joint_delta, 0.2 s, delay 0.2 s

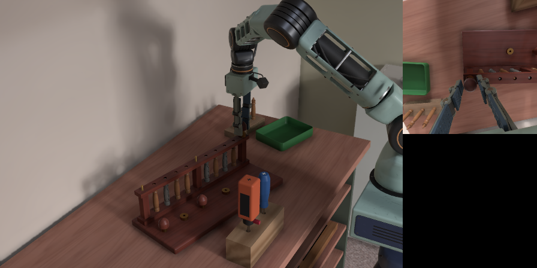R joints -19 48 -55 92 44 63 132, 540 -153 160, 0 1 -100, 0 100 1, 37. Torso joints 429. Base. Camera -139 1143 938, 47 -74 -48, -85 -52 -4

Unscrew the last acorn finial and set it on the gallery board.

R478523461501532516642500 B500500500
